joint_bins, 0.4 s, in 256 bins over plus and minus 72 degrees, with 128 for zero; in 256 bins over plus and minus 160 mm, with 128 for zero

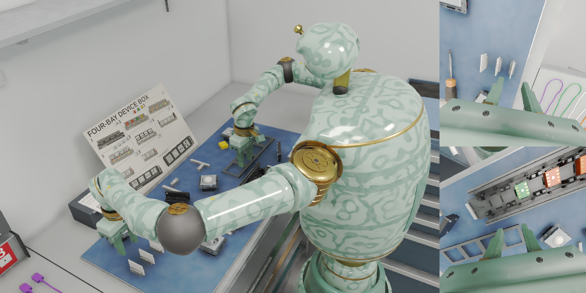R joints 95 26 -95 114 -130 103 -114, 409 -65 95, 1 0 -100, 16 99 0, 38. L joints 117 67 -118 90 125 -93 48, 501 445 128, 0 -1 -100, 1 100 -1, 38. Torso joints 281. Base. Camera -121 884 904, 46 -69 -56, -86 -51 -8

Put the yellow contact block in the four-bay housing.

130 140 128 102 135 123 114 87 128 128 128 128 128 128 128 87 128 128 128 128
